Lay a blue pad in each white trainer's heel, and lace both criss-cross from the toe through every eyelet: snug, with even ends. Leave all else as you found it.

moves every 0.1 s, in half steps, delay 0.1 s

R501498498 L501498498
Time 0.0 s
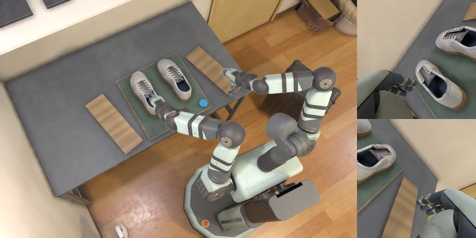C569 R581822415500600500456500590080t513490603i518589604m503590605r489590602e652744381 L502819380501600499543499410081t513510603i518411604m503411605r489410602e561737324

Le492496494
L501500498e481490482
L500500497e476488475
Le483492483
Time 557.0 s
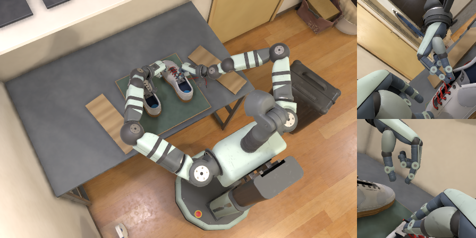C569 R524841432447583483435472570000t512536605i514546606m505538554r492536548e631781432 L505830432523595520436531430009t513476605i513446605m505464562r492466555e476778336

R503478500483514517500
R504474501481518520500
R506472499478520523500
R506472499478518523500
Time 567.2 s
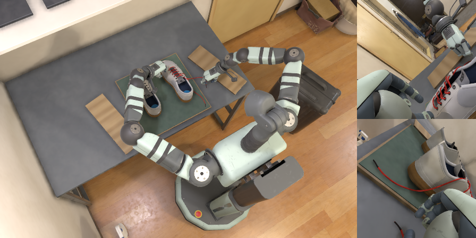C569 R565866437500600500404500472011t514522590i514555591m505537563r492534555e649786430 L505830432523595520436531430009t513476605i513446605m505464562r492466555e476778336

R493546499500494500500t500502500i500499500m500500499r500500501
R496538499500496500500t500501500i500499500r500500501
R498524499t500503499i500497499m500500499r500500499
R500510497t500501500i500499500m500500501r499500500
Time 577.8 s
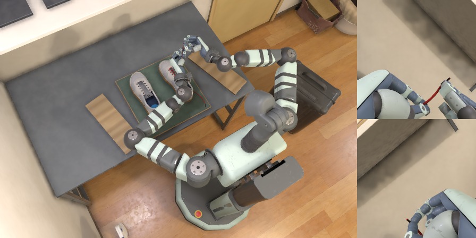C569 R525781440400500494494500600000t514533591i516544592m505538553r492536547e642789432 L526791440548486587588500452000t512465605i514458605m505463559r492466552e476808339

Lm500500498r500499498
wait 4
Rt501505499i500497501
Rt501496507i498510510m500500502r500499501
Rt501478514i496530514m500499504r500498504
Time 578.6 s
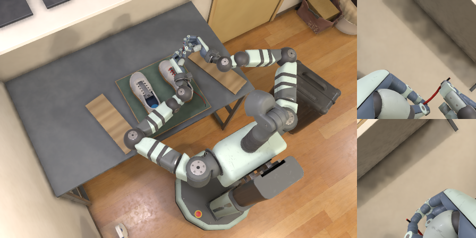C569 R525781440400500494494500600000t514533591i516544592m505538553r492536547e642789432 L526791440548486587588500452000t512465605i514457605m505463556r492465550e476808339

Rt497463512i497541509m500500505r500498506
Rt498462505i499532502m500499507r500499507
Rt499476499m500500506
Rt500488498i501507499r500500503
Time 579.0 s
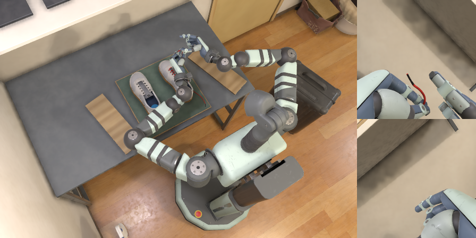C569 R525781440400500494494500600044t513502606i512581605m506537558r492534552e642789432 L527791440548486587588500452000t512465605i514457605m505463556r492465550e476808339

Rt500495499i501504499
hold
Ri500501500
Ri500495501
R514498499t500504501i500490502 L494502498499500504500
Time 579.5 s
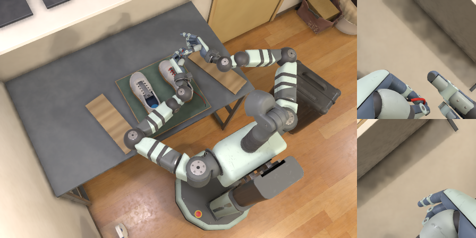C569 R525781440400500494494500600060t513490603i513589604m505537562r492534555e642789432 L527791440548486587588500452000t512465605i514457605m505463556r492465550e476808339

R530500499t500507501i500488501 L484504497496502507500
R546504504505494497500t500510501i500489500 L466510500493504512500
R554512511515488491500t499511500i499489500 L448514501488506518500
R547522515523482488500t499511500i499489500 L433520502484506523500e477484450
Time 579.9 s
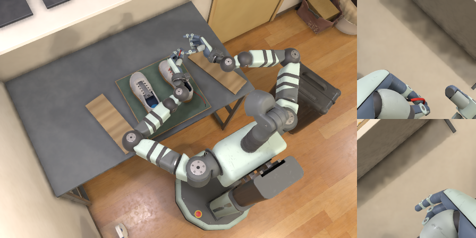C569 R530782441400501493493499600047t513497605i513576605m505537562r492534555e648790431 L523792440549490586587503451000t512465605i514457605m505463556r492465550e474807336

R536528517529478487500t500511500i500489500 L428524503482508524500
R526530519530476486500t500511500i500489500 L431528502481508526500
R523528519530476486500t500510500i500489500 L439526502481510526500
R523530516530476486500t500509500i500495500 L450524498481510526500
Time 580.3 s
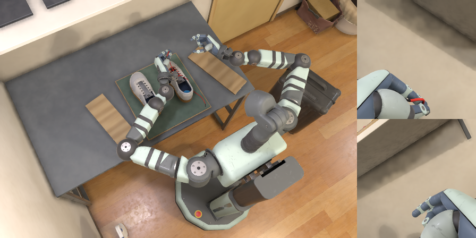C569 R538788444403512480478482596027t513510605i513563605m505537562r492534555e660794427 L509798441554510584583511446000t512465605i514457605m505463556r492465550e470803326

R523530516529476487500t500509500i500495500 L463524495481508526500
R521528515529478487500t500501500 L473524496481508526500
R520528517530478486500t500503499i501492498m500500499r500500499 L477524494481508526500
R518528515530476486500t500501500i500499500m499500500r500499500 L481526495481510529500
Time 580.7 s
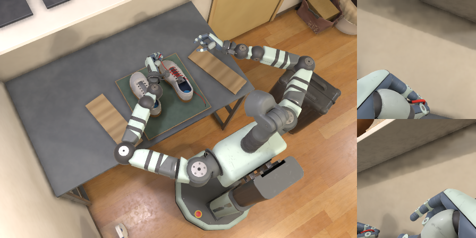C569 R542795448409527469460466585014t513519605i513556606m506537562r492534555e665795425 L501804441555530578577519439000t512465605i514457605m505463556r492465550e468798322

R515528513528476485500t500505500 L485526493483510527500
R514528511528476485500m500500501r500500501 L489524494481508526500
R511528509530476486500t500503499i500497499 L491524492481508526500
R509528508530478486500t500502500i500501500 L495526491481510526500e502490510
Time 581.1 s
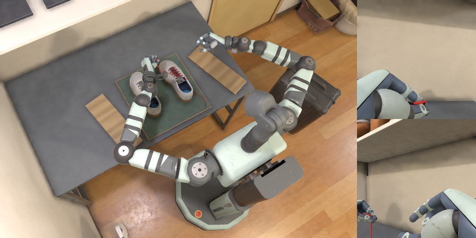C569 R546801451419544462443455568011t513522605i513554605m505537562r492533555e665794425 L497810440551551569568524431000t512465605i514457605m505463556r492465550e468794322

R505528507530478486500i500501500e478500511 L495526491481508526500
R501528506530476486500e474498512 L496526492483508527500
R497530503528476485500 L499526492483508527500
R496528502528478485500 L502526491481510526500
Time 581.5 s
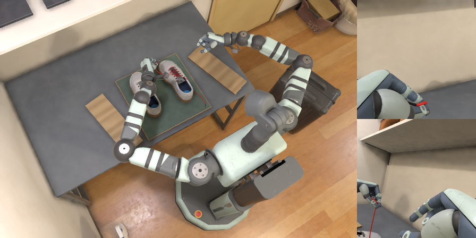C569 R547808453431560460428448547009t513524604i513554605m505537563r492534556e661794427 L496817438544568559559527424000t512465605i514457605m505463556r492465550e469792323

R493528499530478486500 L505524491481510526500
R488530498530478486500 L508524491481508526500
R484530497530476486500 L513524490483508527500
R481530495530476486500 L519526490483508527500
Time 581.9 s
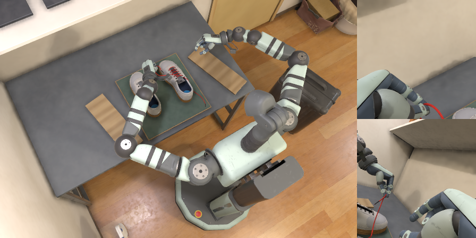C569 R546815453444575465417449524009t513524605i513554605m505537563r492534556e655790429 L496823437533582546549527417000t512465605i514457605m505463556r492465550e470788327

R479530493530476486500 L529524490481508526500
R479530493530478486500 L539524488481508526500
R479530493530478486500 L549520488482508524500
R479530491530478486500 L556520489482508524500
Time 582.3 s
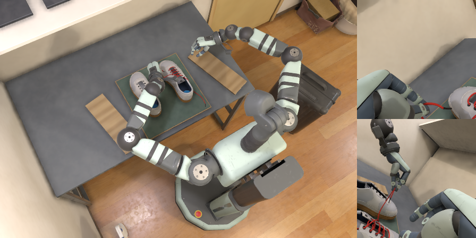C569 R543821453456585472411455502009t513524605i513554605m505537563r492534556e645785431 L500828435520591535540525412000t512465605i514457605m505463556r492465550e473783333

R479530491527478486500 L556516489485508521500
R484524494522484489500 L545512490489506517500
R488514495516490493500 L529508493493504512500e518496528
R494506495508494496500 L515504494
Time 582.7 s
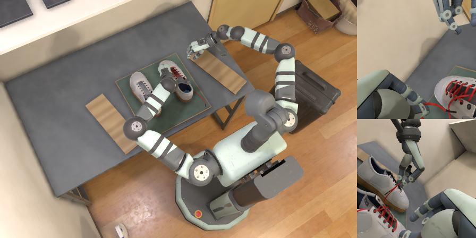C569 R539828452469594484408466479009t513524605i513554605m505537563r492534556e636780431 L510833432506597524531521407000t512465605i514457605m505463556r492465550e479778342

R498502496 L507500495
hold
hold
hold
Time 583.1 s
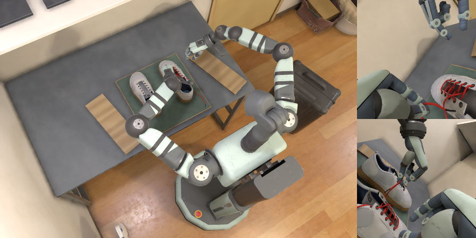C569 R538830452471595488408469474009t513524605i513554605m505537563r492534556e634779431 L513834432503598521529520406000t512465605i514457605m505463556r492465550e480778343

hold
hold
hold
hold
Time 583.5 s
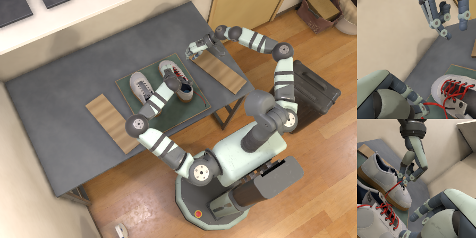C569 R538830452471595488408469474009t513524605i513554605m505537563r492534556e634779431 L513834432503598521529520406000t512465605i514457605m505463556r492465550e480778343

hold
hold
hold
hold
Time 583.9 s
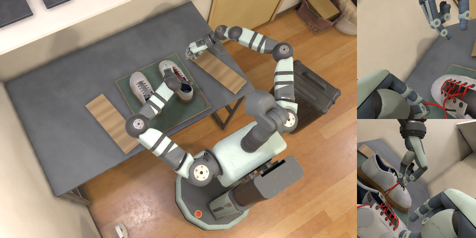C569 R538830452471595488408469474009t513524605i513554605m505537563r492534556e634779431 L513834432503598521529520406000t512465605i514457605m505463556r492465550e480778343

hold
L501496498501500496500
L501494498502500491500
L500492500504502483500
L502492501505502478500
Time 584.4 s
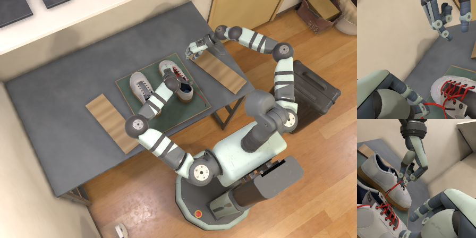C569 R538830452471595488408469474009t513524605i513554605m505537563r492534556e634779431 L513833432506597522530519407000t512465605i514457605m505463556r492465550e480779343

L500500500504502483500
L503506500
L501508498500500497500
hold
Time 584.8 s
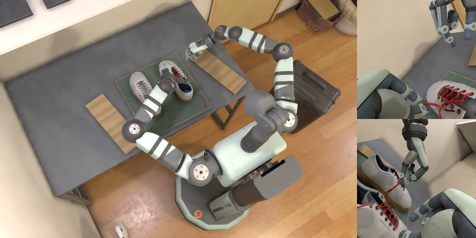C569 R538830452471595488408469474009t513524605i513554605m505537563r492534556e634779431 L513833432517596524531518407000t512465605i514457605m505463556r492465550e477782340

hold
hold
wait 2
L504502498
L506504499
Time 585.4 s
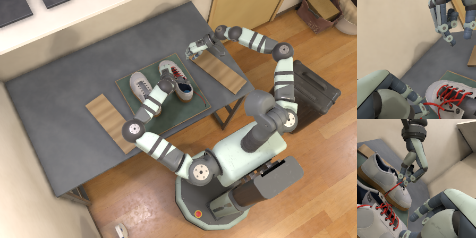C569 R538830452471595488408469474009t513524605i513554605m505537563r492534556e634779431 L513834432517596524531518407000t512465605i514457605m505463556r492465550e477782340

L506506499
L503502500
L504502498
L504502498
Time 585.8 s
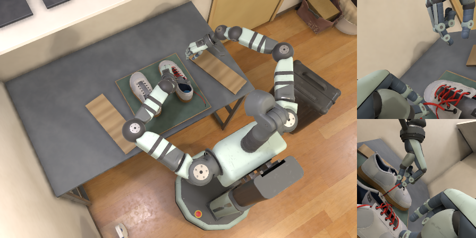C569 R538830452471595488408469474009t513524605i513554605m505537563r492534556e634779431 L514835433517596524531518407000t512465605i514457605m505463556r492465550e477782340

L504504498
L504504498
L505506497
L507506498
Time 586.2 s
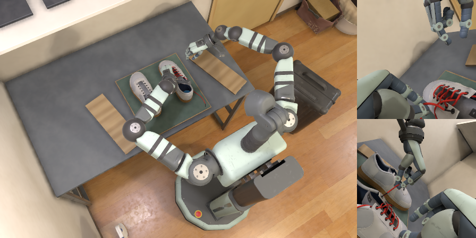C569 R538830452471595488408469474009t513524605i513554605m505537563r492534556e634779431 L515836433517596524531518407000t512465605i514457605m505463556r492465550e477783341

hold
hold
hold
hold
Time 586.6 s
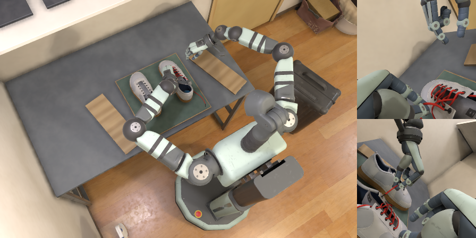C569 R538830452471595488408469474009t513524605i513554605m505537563r492534556e634779431 L516837433517596524531518407000t512465605i514457605m505463556r492465550e478783341

hold
hold
hold
hold
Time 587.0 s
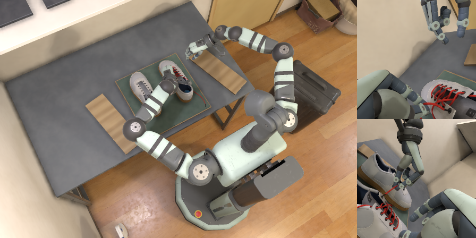C569 R538830452471595488408469474009t513524605i513554605m505537563r492534556e634779431 L516837433517596524531518407000t512465605i514457605m505463556r492465550e478783341

hold
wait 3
L495504496503504500500
L490510497504506501500
L487516497504508501500
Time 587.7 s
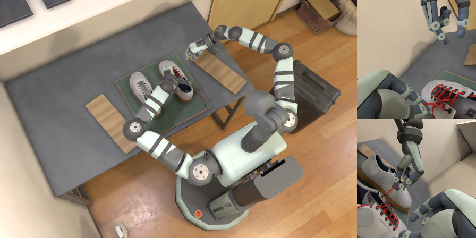C569 R538830452471595488408469474009t513524605i513554605m505537563r492534556e634779431 L515837433517595524530518406000t512465605i514457605m505463556r492465550e477783341

L487516497506510499500
L487518497507512501500
L490518497509514502500
L496518499510516503500
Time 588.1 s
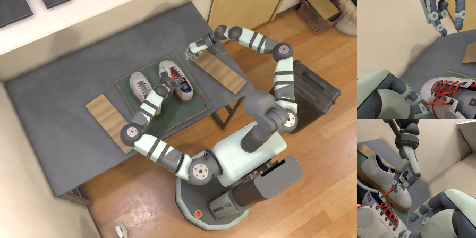C569 R538830452471595488408469474009t513524605i513554605m505537563r492534556e634779431 L512840433519595527523522405000t512465605i514457605m505463556r492465550e474787337

L501518498509514502500e492528488
L507512498e497520497
L513506500e502512507
L516502500500498497500
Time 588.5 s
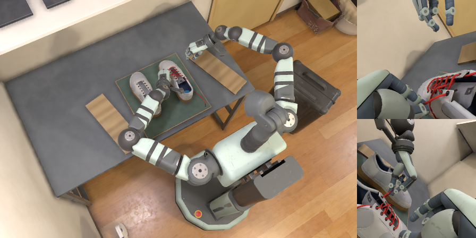C569 R538830452471595488408469474009t513524605i513554605m505537563r492534556e634779431 L512844433520593530515528405000t512465605i514457605m505463556r492465550e472792334

L513504497499494494500
L508502494498484490500
L505500491496476486500
L505498491494470485500
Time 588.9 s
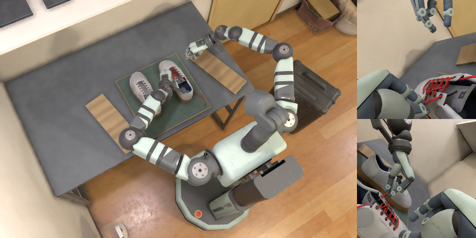C569 R538830452471595488408469474009t513524605i513554605m505537563r492534556e634779431 L514845433522593530520526406000t512465605i514457605m505463556r492465550e473793335

L505498491493470489500
L504498493495476493500
L502498494495484496500
hold
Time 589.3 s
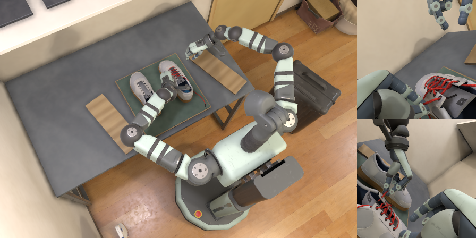C569 R538830452471595488408469474009t513524605i513554605m505537563r492534556e634779431 L515845431524592531541519411000t512465605i514457605m505463556r492465550e475791338

L500498497500498500500
hold
hold
hold
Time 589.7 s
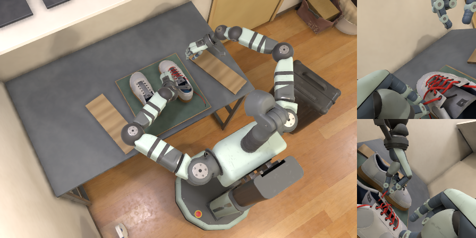C569 R538830452471595488408469474009t513524605i513554605m505537563r492534556e634779431 L515845431524592531544518412000t512465605i514457605m505463556r492465550e475791339

hold
Lt501497499i501503499m500500501r500500501
Lt500504499i499496500m500500504r500501503
Lt500508500i499491500m500500505r500501505
Lt500509500i498490500m500500505
Li499493500m500500502
Lt500503500m500500501r500500501
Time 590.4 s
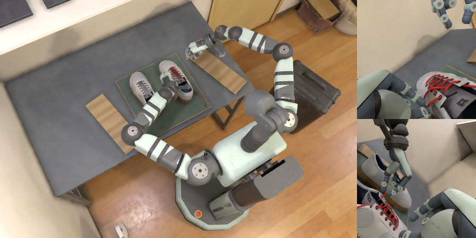C569 R538830452471595488408469474009t513524605i513554605m505537563r492534556e634779431 L515845431524592531544518412000t512469604i513452605m505464560r492466554e475791339

hold
hold
L501490496
L499482494
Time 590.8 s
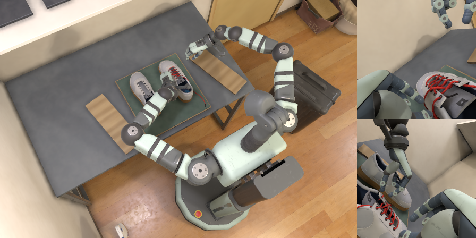C569 R538830452471595488408469474009t513524605i513554605m505537563r492534556e634779431 L515845431524592531544518412006t512474604i513448605m505463562r492466555e475791339

L499474494499500502500
L501474496497498503500
L510476500492496509500
L519482505487496515500
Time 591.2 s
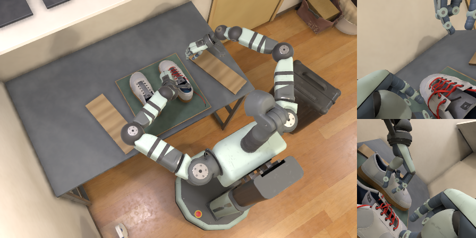C569 R538830452471595488408469474009t513524605i513554605m505537563r492534556e634779431 L515841430523593530544518412006t512474604i513448605m505463562r492466555e475788339

L528488510481494520500
L531492513477492525500
L533492514477490528500
L532494511477490528500e594456572
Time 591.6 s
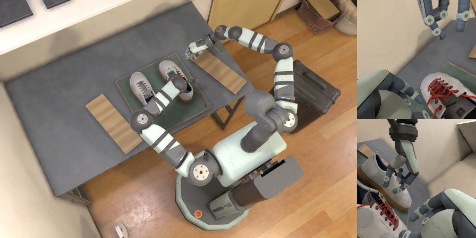C569 R538830452471595488408469474009t513524605i513554605m505537563r492534556e634779431 L519839432509598519546513412006t512474604i513448605m505463562r492466555e486779351

L531494510478490526500e600454562
L528496510480492525500e599460550
L521504507486494517500e573480534
L510510503492496509500e542494519
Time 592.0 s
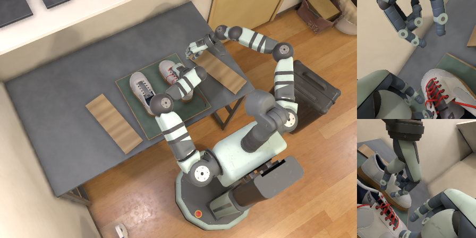C569 R538830452471595488408469474009t513524605i513554605m505537563r492534556e634779431 L525838434489599503550508414006t512474604i513448605m505463562r492466555e506770364

R498498496501500498500 Le521498509
R498498496
hold
hold
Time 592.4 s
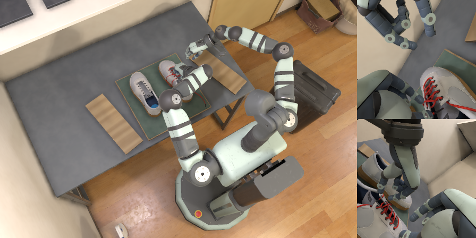C569 R538830452472595488408470474009t513524605i513554605m505537563r492534556e634779431 L526840435485599499551507414006t512474604i513448605m505463562r492466555e512769366

L504502498496502505500t500498500i500501500
L504504498493504512500e529496511
L506510499488504521500t501494499i501505499m500500499r500500499e553494518
L508512499484506526500t500498500i500502500m500500501r500500501e573492521
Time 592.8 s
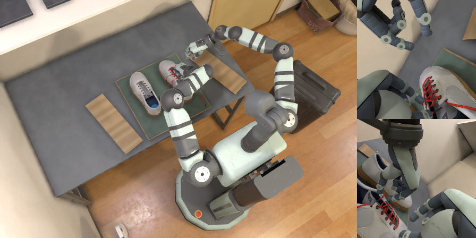C569 R538830452472595488408470474009t513524605i513554605m505537563r492534556e634779431 L527840434481598497550507414004t512473604i513448605m505463562r492466555e514768367

L508514499481508529500t500497499i500502499m499500500r499500500e582500523
L506514499481506529500t500501501i500499501m500500501r500500501e580506519
L503516497487504523500t500499500i500501500m500500499r500500499e560512516
L498516496493504512500t500496499i500504499m500500498r500500498e535512511
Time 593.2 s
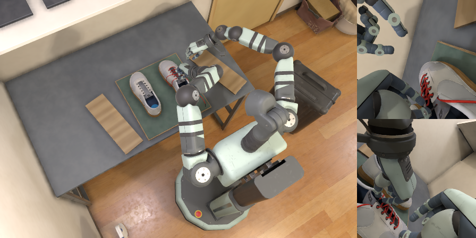C569 R538830452472595488408470474009t513524605i513554605m505537563r492534556e634779431 L528844435462591486545505411000t513470604i513451605m505464562r491466555e530767371

L493516499498502506500t500501500i500499500m500499500r500499500e513512506
L490512500i500498501m500500501r500500501
L490512500500500500500
L493512496
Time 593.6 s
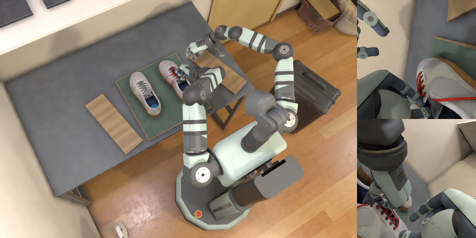C569 R538830452472595488408470474009t513524605i513554605m505537563r492534556e634779431 L526847435456588484543505410000t513469604i513451605m505463562r492466555e534769372

L494514495
L495512493
hold
hold
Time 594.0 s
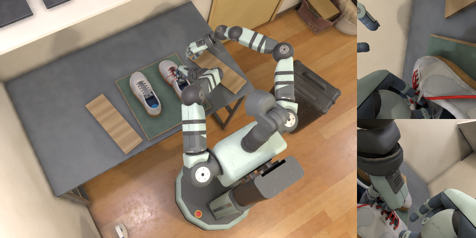C569 R538830452472595488408470474009t513524605i513554605m505537563r492534556e634779431 L525850435456588483543504410001t513471604i513450606m505463562r492466556e533771373

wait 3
L497500497
hold
L498498496
L498498496
hold
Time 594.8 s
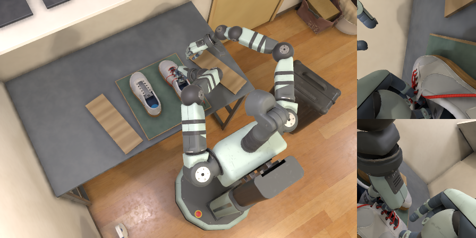C569 R538830452472595488408470474009t513524605i513554605m505537563r492534556e634779431 L525850434456588483543505410001t513471604i513450606m505463562r492466556e533771373

hold
Lt500499500i500503500
Lt500495500i500506500
L500500497
Li501507499
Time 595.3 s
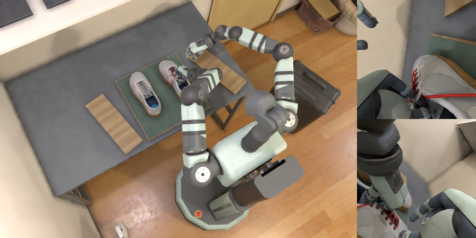C569 R538830452472595488408470474009t513524605i513554605m505537563r492534556e634779431 L525850434456588483543505410000t512469604i513453606m505463562r492466556e533771373

Lt500496500i501507498
L501498496502502494500t500496500i501506498
L501494496505504488500t500495500
L501490496508506481500t501494500
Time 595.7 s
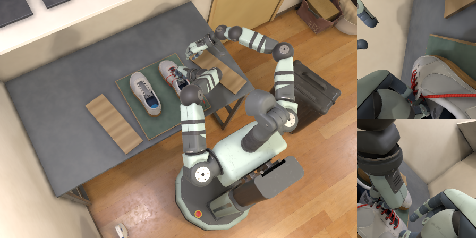C569 R538830452472595488408470474009t513524605i513554605m505537563r492534556e634779431 L525850434458589484542504410000t512466605i514458605m505463562r492466556e532770372

L503488497512508473500i500501500
L501488496515510469500t501492497i501506498m500500498r500500499
L499486494517512467500t501489496i502510496m500500497r500500497
L499488494515512466500
